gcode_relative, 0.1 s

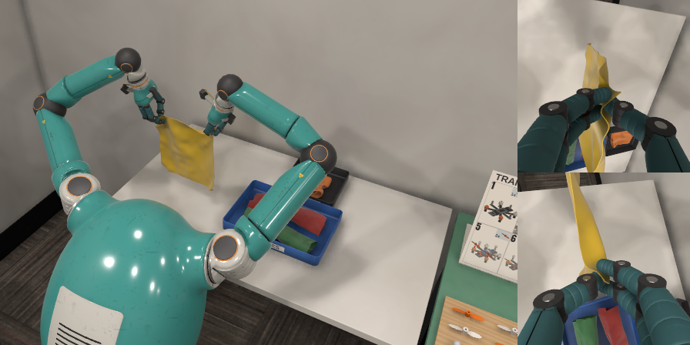R 468 23 288, 28 38 -88, 95 -21 22, 0, tips 0 -3 144, 12 1 147, -12 -1 146. L 463 217 275, 29 -16 -94, 96 4 29, 0, tips 0 7 146, 12 0 145, -12 -5 148. Base. Camera -632 -590 1163, 71 29 -64, 42 -91 5

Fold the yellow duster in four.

T1 G91 G1 X-1.0 Y-0.3 Z-2.1 A-0.4 B-0.8 C0.8 S0.0
T2 G91 G1 X-1.5 Y-0.1 Z0.9 A0.7 B-0.2 C0.2 S0.3
